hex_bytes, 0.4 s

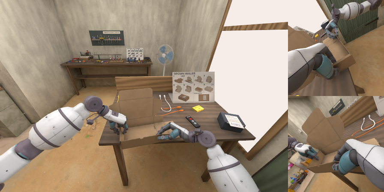R 94 537 411, -91 38 -18, -19 3 98, 0, tips 22 45 152, 29 62 153, 6 63 154. L -149 537 439, 0 100 -1, -99 0 -17, 1, tips 22 -46 151, 24 -78 153, 9 -56 79. Base. Head 0 31. Camera 1413, 0 52 85, 100 0 0

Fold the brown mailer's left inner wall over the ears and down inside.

800800800800800800FFF80080080080080080080080080080B7FB8C47F78007F1C4D7EC9268147E072881180081D873800800800800800
